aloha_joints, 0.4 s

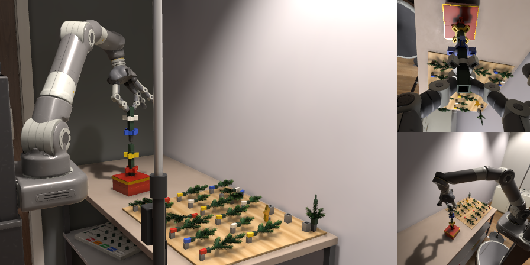R joints -50 34 4 65 -55 111 6, 490 425 1133, 13 -31 -94, 97 25 5, 14, tips 0 -20 175, 30 94 176, 0 17 177, -30 108 170. Torso joints 738. Base. Camera -204 -1408 1436, 48 85 -21, 87 -49 1
[-0.876, 0.600, 0.068, 1.142, -0.961, 1.930, 0.097, 0.09, 0.000, -0.020, 0.175, 0.030, 0.094, 0.176, 0.000, 0.017, 0.177, -0.030, 0.108, 0.170, 0.738, 0.000, 0.000, 0.000]

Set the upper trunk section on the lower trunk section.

[-0.863, 0.594, 0.080, 1.189, -0.931, 1.868, 0.131, 0.00, 0.000, -0.001, 0.167, 0.030, 0.094, 0.176, 0.000, -0.011, 0.163, -0.030, 0.108, 0.170, 0.738, 0.000, 0.000, 0.000]
